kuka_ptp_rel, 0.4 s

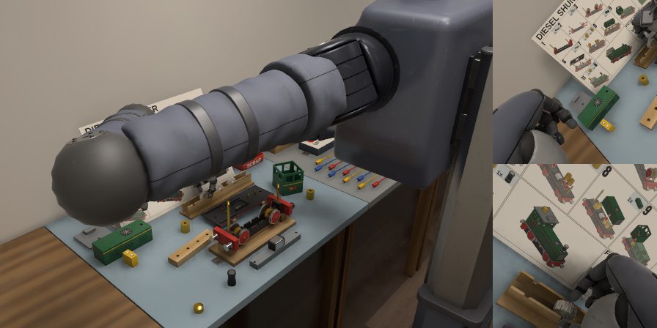R joints 37 8 -58 66 5 -59 57, 602 -32 51, 0 0 -100, 100 -2 0, 13, tips 15 27 124, 15 67 125, 6 44 75, -10 40 66, -21 39 60. L joints 60 83 -80 127 53 -45 37, 440 299 261, 0 0 -100, -94 34 0, 34, tips 15 -13 125, 15 -80 125, 6 -44 74, -10 -40 66, -21 -39 59. Torso joints 819. Base. Camera -257 766 774, 58 -66 -48, -75 -66 0

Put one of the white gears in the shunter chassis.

R: GRIP(6.4)
R: SET_thumb({thumb_x -0.1, thumb_y 6.0, thumb_z 0.0})
R: SET_index({index_x 0.2, index_y -4.7, index_z 0.0})
L: GRIP(34.7)
